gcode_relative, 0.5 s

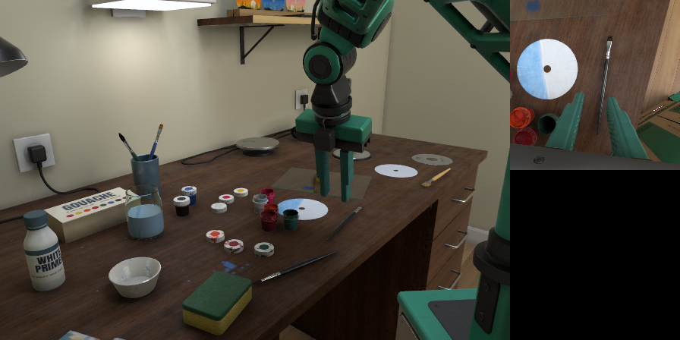R 605 232 83, 25 -14 -96, -61 -79 -4, 34. Camera -122 421 377, 95 -3 -32, -4 -100 -2

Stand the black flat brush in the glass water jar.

G91 G1 X-1.3 Y-12.8 Z-26.9 A-3.6 B-1.5 C0.2 S34.0
